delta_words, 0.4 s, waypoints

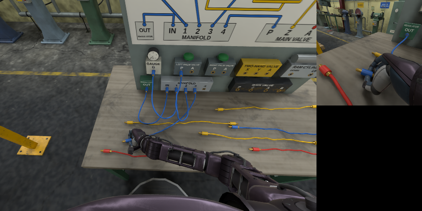R -139 647 233, -57 82 -8, -18 -3 98, 4, tips 15 27 90, 16 49 92, 5 37 55, -8 34 50, -18 34 45. Base. Head 2 56. Camera 1447, 0 83 56, 100 0 0

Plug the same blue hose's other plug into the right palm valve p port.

R right 9 up 53 away 4 tipnear 5 tipleft 4 close 4t501512494i501487493m500500498r500501498l500501498 B500500500
